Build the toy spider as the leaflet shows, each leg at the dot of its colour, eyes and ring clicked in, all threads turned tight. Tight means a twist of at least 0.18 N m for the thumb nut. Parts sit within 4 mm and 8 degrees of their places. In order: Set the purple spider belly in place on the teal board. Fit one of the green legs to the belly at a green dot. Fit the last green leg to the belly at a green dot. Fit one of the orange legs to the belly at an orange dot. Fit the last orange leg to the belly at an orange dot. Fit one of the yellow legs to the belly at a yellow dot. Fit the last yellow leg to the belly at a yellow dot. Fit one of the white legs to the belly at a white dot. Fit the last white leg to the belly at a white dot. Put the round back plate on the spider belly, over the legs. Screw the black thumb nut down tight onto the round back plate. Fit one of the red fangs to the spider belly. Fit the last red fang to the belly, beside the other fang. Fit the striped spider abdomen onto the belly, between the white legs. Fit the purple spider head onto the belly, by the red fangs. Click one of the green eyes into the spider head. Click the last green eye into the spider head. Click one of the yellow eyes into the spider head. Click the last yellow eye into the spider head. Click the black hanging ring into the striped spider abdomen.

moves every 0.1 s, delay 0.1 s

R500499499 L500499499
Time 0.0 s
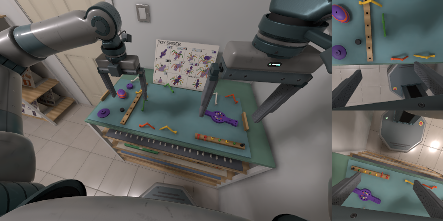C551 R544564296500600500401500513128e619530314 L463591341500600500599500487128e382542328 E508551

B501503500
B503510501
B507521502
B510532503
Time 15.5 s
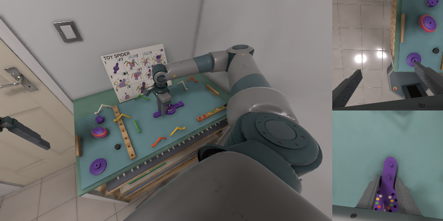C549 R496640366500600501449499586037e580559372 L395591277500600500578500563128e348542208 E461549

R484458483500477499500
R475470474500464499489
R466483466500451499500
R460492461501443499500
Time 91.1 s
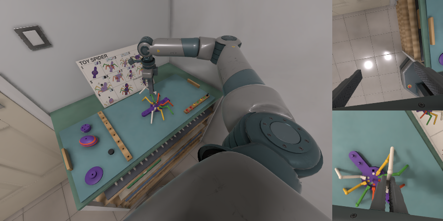C549 R479622388500600501504499600008e564553376 L360591246500600500578500563128e351548165 E461549

R487534476499490500500
R494531486
R497523493
R500513497
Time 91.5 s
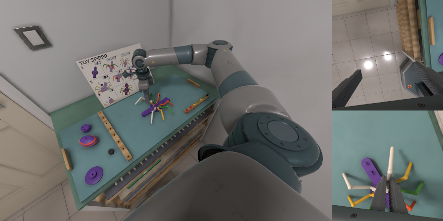C549 R474632379501600500490500600008e558558377 L360591246500600500578500563128e351548165 E461549

R501505499
hold
hold
hold
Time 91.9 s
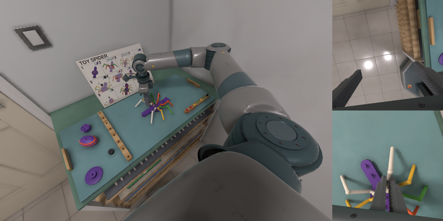C549 R473635378500600500490500600008e558559377 L360591246500600500578500563128e351548165 E461549

R501501500501500501500
R502503500501501502500
R502505500
R502506500
R501507500
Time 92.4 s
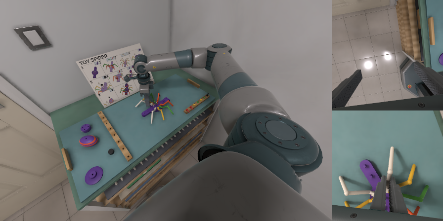C549 R474636378499600501491499600008e559560377 L360591246500600500578500563128e351548165 E461549

R500507500
R500507499
hold
hold
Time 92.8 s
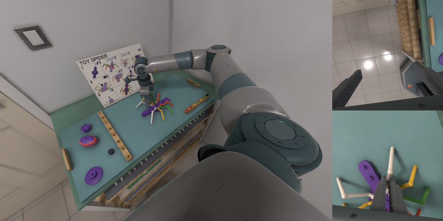C549 R474639378499600501491499600008e559561376 L360591246500600500578500563128e351548165 E461549

hold
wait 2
R501500500500500500510
R501500500500500500508
hold
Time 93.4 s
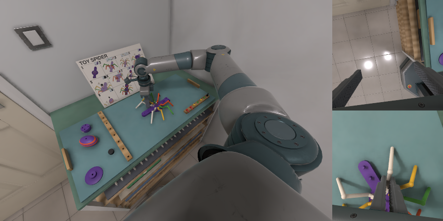C549 R474639378499600501491499600010e559562377 L360591246500600500578500563128e351548165 E461549

hold
hold
hold
hold
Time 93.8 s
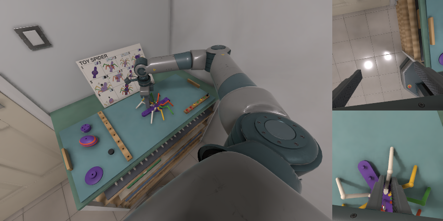C549 R474639378499600501491499600016e559562376 L360591246500600500578500563128e351548165 E461549

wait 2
R501489499
R501478499
R500465498
R499460496e499480501
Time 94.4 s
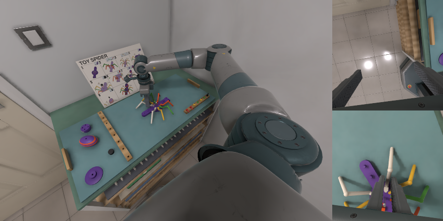C549 R474635378499600501491499600016e559560376 L360591246500600500578500563128e351548165 E461549

R495466487e493482502
R490477477500499500528
R482489461
R475494449499498500500
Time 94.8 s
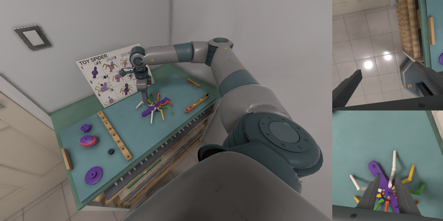C549 R471625373499600501490499600044e558554377 L360591246500600500578500563128e351547165 E461549

R471497440
R470499436499498500500
R470499435500498500500
R470500434500498500500
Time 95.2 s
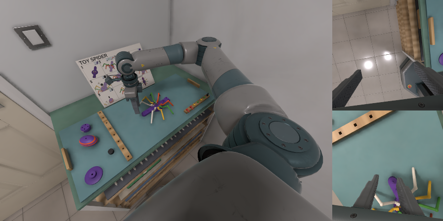C549 R462624354499600501489499599044e546554378 L360590246500600500578500563128e351547165 E461549

R470500434500498500500e441500493
R470499434499498500500
R469499434499498500500
R470500434499498500500
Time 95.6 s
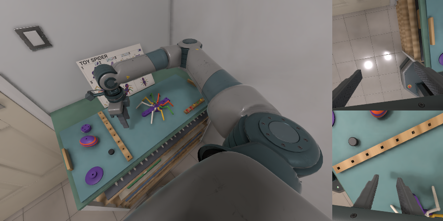C549 R451625332499600501486499599044e527556376 L360592246500600500578500563128e351548165 E461549

R469499434499498500500
R470499435499498500500
R470499435499498500500
R470499435500498500500e436499467
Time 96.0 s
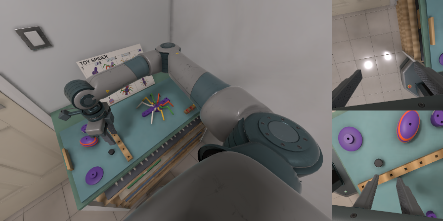C549 R441625310500600500484500599044e506557369 L360592246500600500578500563128e351548165 E461549

R470499436500498500500
R471499438500498501500
R475499445
R480502454499499501500
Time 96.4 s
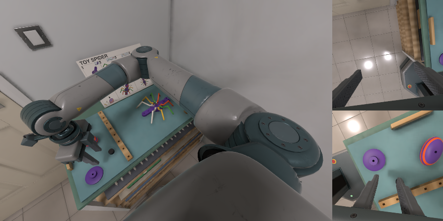C549 R431625289500600501482499598044e485556358 L360591246500600500578500563128e351548165 E461549

R487509468
R492517480
R496520490
R499517496500499500500
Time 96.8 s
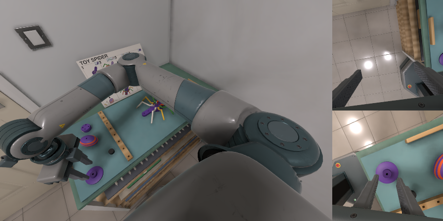C549 R426628279500600500481500598044e474558349 L360591247500600500578500563128e351548166 E461549

R501511499
hold
hold
hold
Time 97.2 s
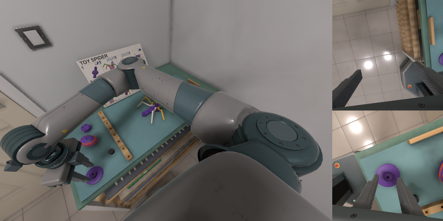C549 R425632278500600500480500598044e473561348 L360591246500600500578500563128e351548166 E461549

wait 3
R502499500
hold
hold
R502507500
R502514500
R502520500
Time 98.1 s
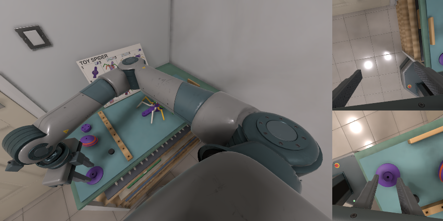C549 R426633278500600500480500598044e474562348 L360591246500600500578500563128e351548166 E461549

R502520501
R502516500
R502511500500500501500
hold
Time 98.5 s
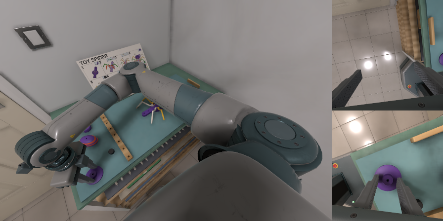C549 R426640278500600500480500598044e474566348 L360591246500600500578500563128e351548166 E461549

hold
R501500500
R501500500500500500460
R501499500500500500460
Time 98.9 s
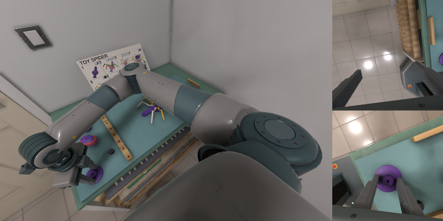C549 R426641278500600500480500598041e474567348 L360591246500600500578500563128e351548166 E461549

R501499500500500500474
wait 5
R501490500
R502479500
R503463503500501500500
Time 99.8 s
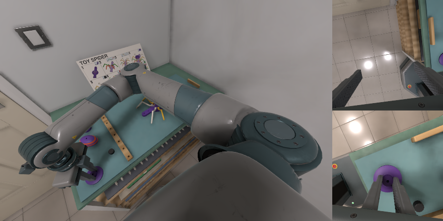C549 R426640279500600500480500598025e474567348 L360591246500600500578500563128e351548166 E461549

R507453507
R513455518500503500500
R520465530500504500500
R528479543500506500500
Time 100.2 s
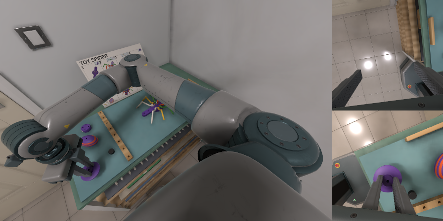C549 R427627281500600500482500598025e476558351 L360591246500600500578500563128e351548166 E461549

R533489553500508500500
R537496558500508500500
R539499559500509499500
R539500559500508499500e565499532
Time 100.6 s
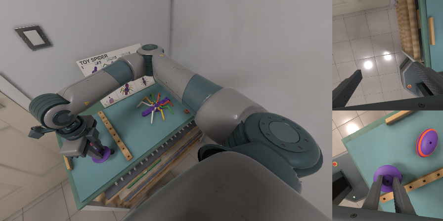C549 R437622297499600500490500599025e492555362 L360591246500600500578500563128e351548165 E461549

R539499559500509499500e566496528
R538499560500508500500
R539500560501509500500
R538499560501508500500
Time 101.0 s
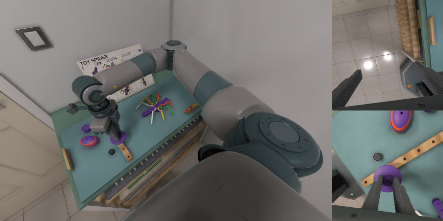C549 R449623317499600499500501600025e514555372 L360592246500600500578500563128e351548165 E461549

R539499560501509499500
R538499560500508499500
R539499560500509500500
R538500560500508500500e562497502
